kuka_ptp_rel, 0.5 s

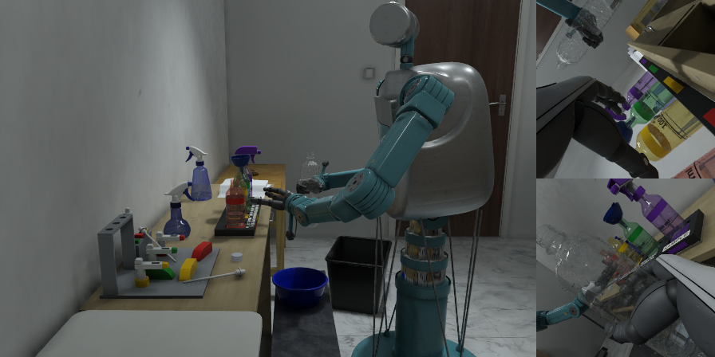R joints 0 19 17 80 114 -89 -9, 356 -231 823, -28 96 7, 96 28 -3, 40, tips 15 16 123, 21 75 125, 4 66 128. L joints 46 34 -82 93 -118 -24 69, 524 1 852, 94 -32 11, 32 95 1, 96, tips 15 12 123, 21 -105 124, 4 -94 126. Torso joints 268. Base. Camera 401 1464 1225, 7 -98 -21, -100 -7 -2

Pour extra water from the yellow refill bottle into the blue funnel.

R: GRIP(24.7)
R: SET_thumb({thumb_x -1.0, thumb_y 0.3, thumb_z 0.0})
L: GRIP(95.4)
L: SET_middle({middle_x -0.6, middle_y -8.0, middle_z -1.1})
